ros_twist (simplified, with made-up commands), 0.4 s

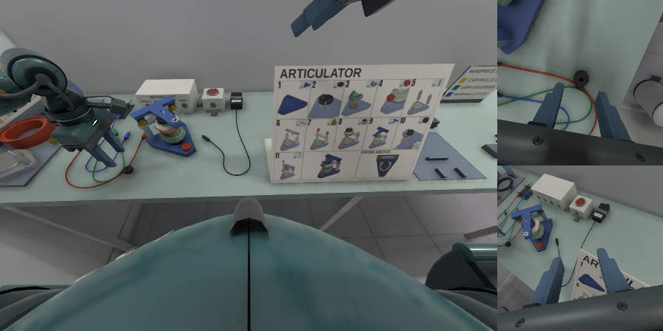R 460 -100 333, 54 51 -67, 69 -72 0, 44. L 397 358 73, 0 1 -100, -100 -4 0, 42. Base. Head 0 52. Camera 104 0 404, 62 0 -79, 0 -100 0

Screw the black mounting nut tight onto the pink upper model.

right_twist: {linear: {x: -0.045, y: -0.233, z: 0.008}, angular: {x: -0.03, y: 0.04, z: -0.05}}
right_gripper: {position: 0.044}
left_twist: {linear: {x: -0.001, y: 0.000, z: -0.001}, angular: {x: 0.00, y: 0.00, z: 0.00}}
left_gripper: {position: 0.042}
cmd_vel: {linear: {x: 0.000, y: 0.000}, angular: {z: 0.000}}
head: {pan: 0.00, tilt: 0.00}
